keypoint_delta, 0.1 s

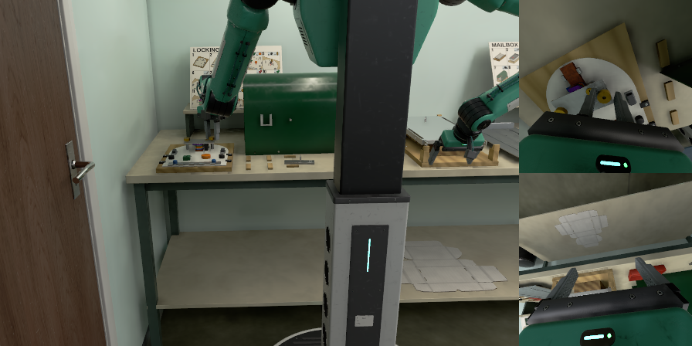R 590 438 1390, -1 81 59, -100 0 -2, 110. L -195 459 1813, 0 100 0, 83 0 -56, 33. Base. Camera 532, 0 32 95, 100 1 0

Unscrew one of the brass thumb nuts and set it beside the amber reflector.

R500500500 L500500501499499498500500499 B500500500
